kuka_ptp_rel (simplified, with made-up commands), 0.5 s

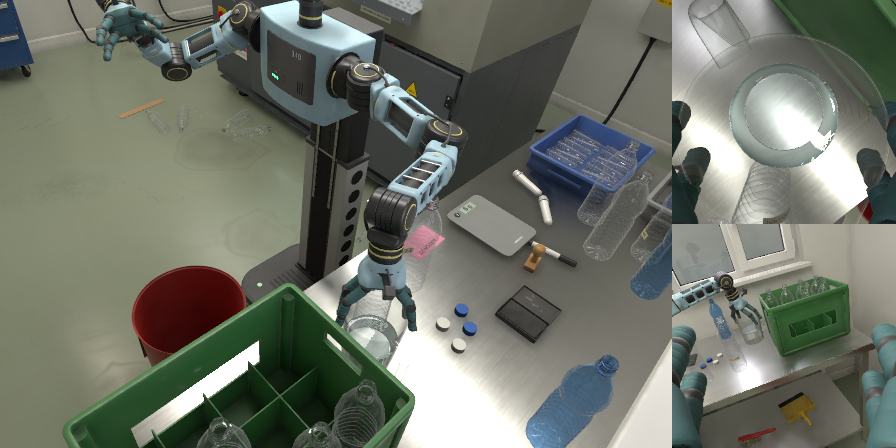R joints 42 38 -4 112 -72 70 -105, 478 -119 1358, 27 96 -7, 94 -28 -21, 112, tips 19 -66 131, 19 66 131, -19 66 131, -19 -66 131. L joints 80 85 -71 71 -102 85 -58, 452 651 1108, 18 19 -96, 72 -69 0, 112, tips 20 68 129, 19 -68 129, -19 -62 130, -19 62 130. Torso joints 794. Camera 929 940 1834, -56 -48 -68, -72 69 10

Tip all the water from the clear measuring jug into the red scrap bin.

R: PTP_REL {A1 0.03, A2 0.00, A3 -0.05, A4 0.06, A5 -0.06, A6 -0.04, A7 0.06}
L: PTP_REL {A1 -0.62, A2 3.78, A3 2.91, A4 23.44, A5 4.55, A6 3.11, A7 2.40}
L: GRIP(105.0)
